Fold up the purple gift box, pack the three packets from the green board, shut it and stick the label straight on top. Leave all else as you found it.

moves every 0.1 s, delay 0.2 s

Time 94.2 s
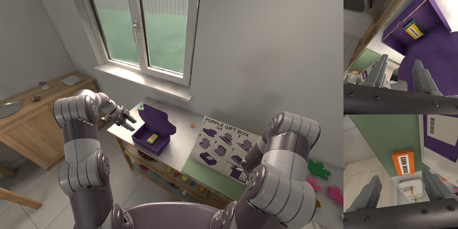C544 R610691301536590475557500582080e581571303 L448652377550587507495495600050e438567317

R515525495
R513524494
R509520494
R505514495
R503509496
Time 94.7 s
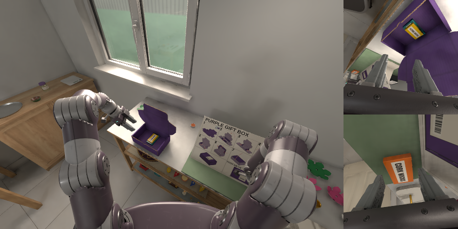C544 R617703299536590475557501582066e589583305 L448652377550587507495495600050e437567317

R502506497
R501503498
R500500499501499500483
R500499499
R500499499500500500500
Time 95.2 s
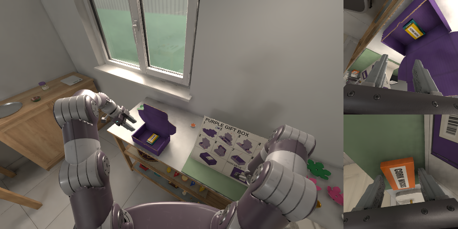C544 R618707298536590475557500582055e591586304 L448652377550587507495495600050e437567317

hold
hold
hold
R495480503497497498500
R489462508494494497500
R476465517490488496500
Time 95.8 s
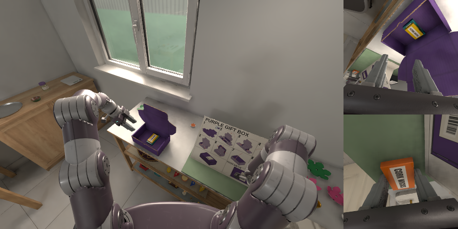C544 R618706298536590475556501583051e589583305 L448652377550587507495495600050e437567317

R465475524486483494500
R458484528486480494500
R454490529488478495500
R450492531491476498500
R446492534494474501500
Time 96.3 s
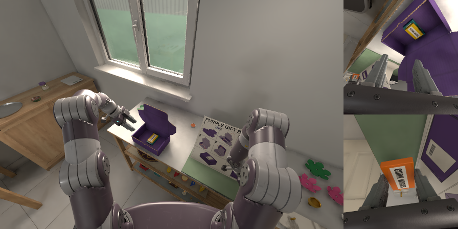C544 R601691310553579471531514594051e564577317 L448652377550587507495495600050e438567316

R443494536498473506500
R441494538500472509500
R441494538501471511500
R440493538501469511500
R438492536501466509500
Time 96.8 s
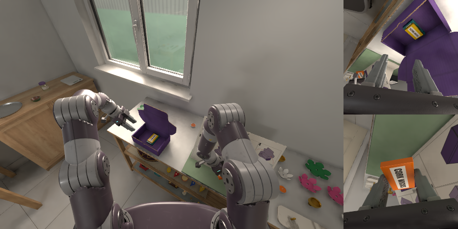C544 R570687330558582495480520596051e538572316 L448652377550586507495495600050e438566316

R436492533501464507500
R434492530501462506500
R433492527501461505500
R431493524501460505500
R429494522501459507500
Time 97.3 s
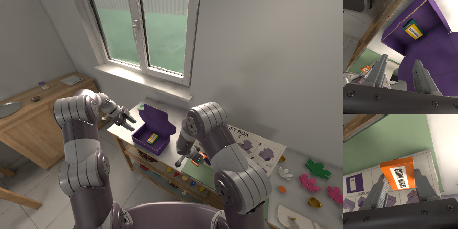C544 R531683349536588531419513557051e524567308 L448652377550586507495495600050e438567317

R429494519501459509500
R435493514500462510500
R460495507500476507500
R486497502500491503500
hold
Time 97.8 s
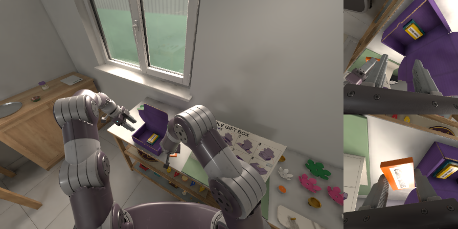C544 R499680357500590544400502497051e519567304 L448652377550586507495495600050e438567316

hold
hold
hold
hold
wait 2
R502499499 B500502498
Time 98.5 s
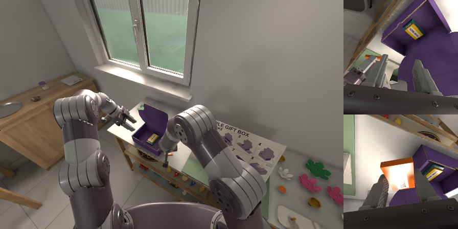C544 R497680357497590544400500493051e519567304 L448652377550586507495495600050e438567316

B501508493
B503516487
B505525480
B507534473
B508541467
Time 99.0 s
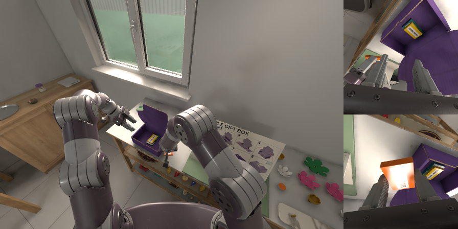C544 R497679358497590544400500493051e519567305 L448652378549587507495495600050e438567316

B509547462
B511552457
B512557453
B513561450
B514564447
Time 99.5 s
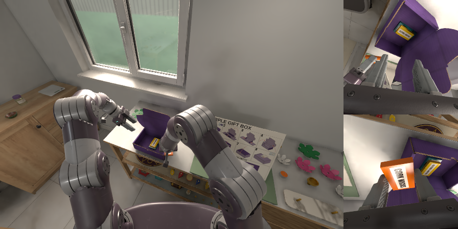C544 R497679358497590544400500493051e521567305 L448652378550587507495495600050e440567315

B515565446
B514566446
B514565447
B514563448
B513560451
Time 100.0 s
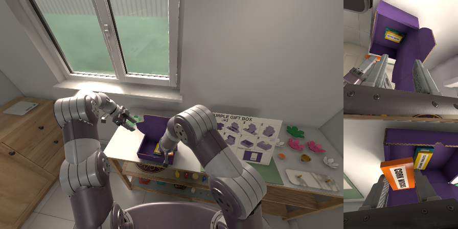C544 R497679358497590544400500493051e522567304 L448652378550586507495495600050e441567315

B512556454
B511551458
B509544464
B507537469
B506530475
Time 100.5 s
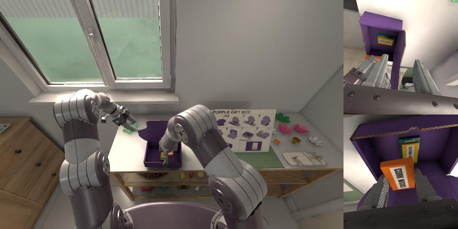C544 R498680357498590544400501493051e521567304 L449652377550586507495495600050e441566315

B504523482
B502514489
hold
hold
hold
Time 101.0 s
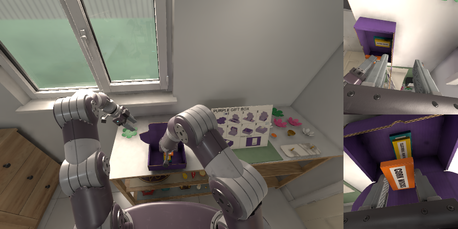C544 R498679357498590544400501493051e520567304 L449652377550586507495495600050e440566316

hold
hold
hold
hold
R501499499
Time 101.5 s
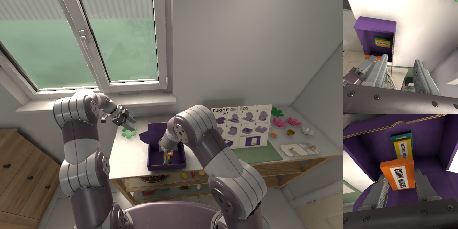C544 R497680357498590544400501493051e519567304 L448652377550586507495495600050e438567316

hold
hold
R499515501
R496531503
R496536503500499501500
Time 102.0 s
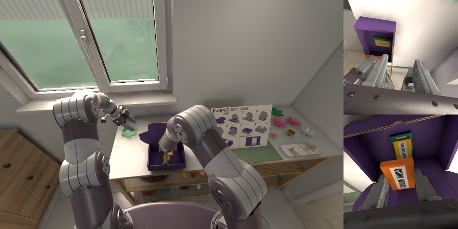C544 R497682358498590544400500493051e518569306 L448652377550586507495495600050e438567317

R496534503
R498527503
R500518503
R501511501
R501507500
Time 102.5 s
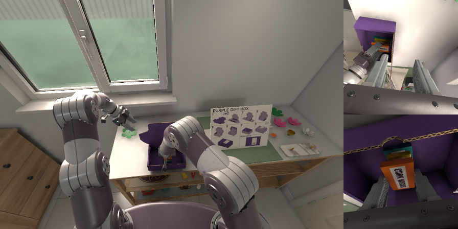C544 R495699360497590543400500493051e515584310 L448652377550586507495495600050e438566316

hold
R501500499500500500520
hold
hold
hold
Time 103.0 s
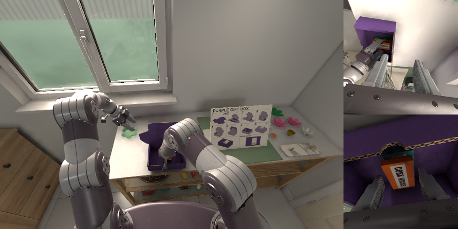C544 R495701360497590543400500493071e514586311 L448652377550586507495495600050e438566316

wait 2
R504480495502497498500
R507460491503493494500
R508451492508484489500
R508452498513475485500
R501458506517470486500
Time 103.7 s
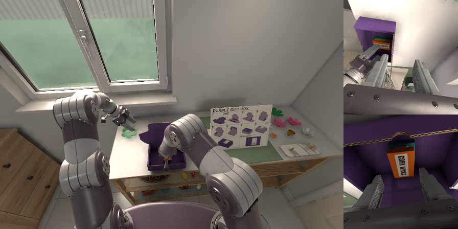C544 R497684358498586551404513475071e517574305 L448652377550586507495495600050e438566316

R492464510519469489479
R483469509519470492500
R477471506517470495500
R474473501515470498500e515499488 Le500500500
R474474497513470500500
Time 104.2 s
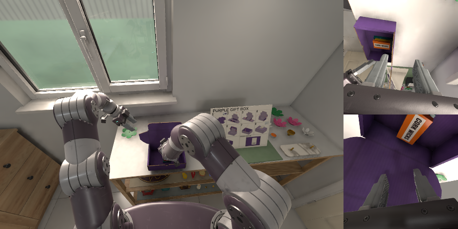C544 R491667362479568570431540440050e523567296 L448652377550586507495495600050e438567317

R477474494512471501500
R481475492511472501500
R489475493510473500500
R497474495509475499500
R507476499508477498500
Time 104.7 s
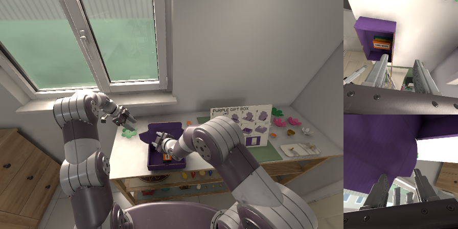C544 R479654360442552562469557424050e532564292 L448652377550586507495495600050e438567317

R515477505507480497500
R523479510505483497500
R528481514501486499500
R530484517495488501500
R531487518488490503500
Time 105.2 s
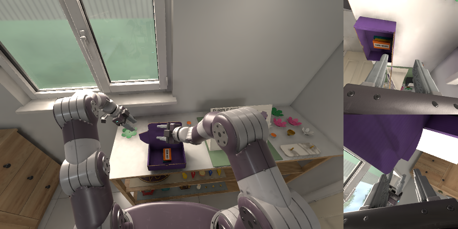C544 R490641365424550542501565424050e543558297 L448652377550586507495495600050e438567317

R532492516482493505500
R532495514477494504500
R535497513474496502500
R539499513472498500500
R544498514472500497500
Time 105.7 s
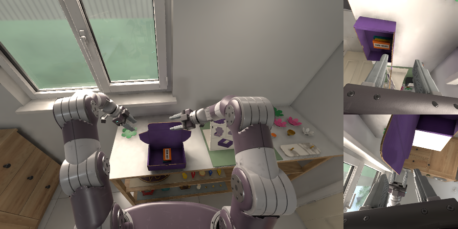C544 R506638373418555514508535407050e553562310 L448652377550586507494495600050e438566316

R544497515474501495500
R527498509485501496500
R508499502495500499500
R499498498
hold
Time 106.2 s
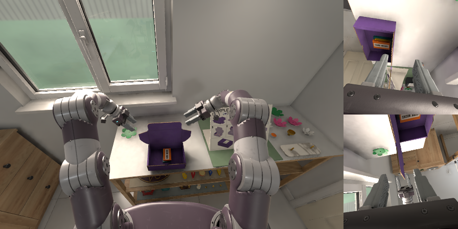C544 R523637379421561494508500400050e561571320 L448652377550587507495495600050e437566316

hold
hold
hold
R499499499
hold
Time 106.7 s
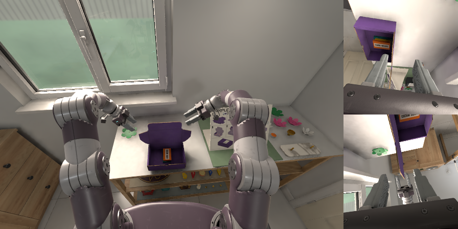C544 R523637379421561494508500400050e561571321 L448652377550587507495495600050e438566316

hold
hold
R491508498500501500496 L506512493499499500496
R481516498 L511524489497499500500
R476518497 L514529491496499500500
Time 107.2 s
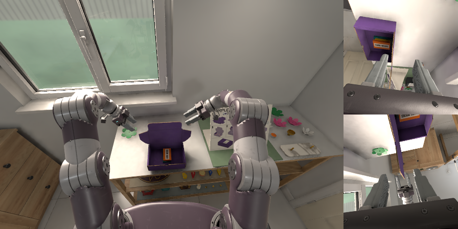C544 R521639379421561494507500400050e560572321 L449654376550587506494496600046e438567317

R477518497 L515529495497499500488
R477518497 L516527497
R480516497500500500490 L514523499
R488508498 L509513499
R496502498500500500464 L503503499500500500466
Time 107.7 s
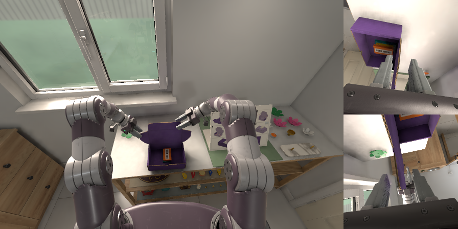C544 R508649378421561494507500400036e554575323 L457669374550587503493501600034e441573322

hold
hold
hold
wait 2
R501499495517500501500
R501500490536500503500
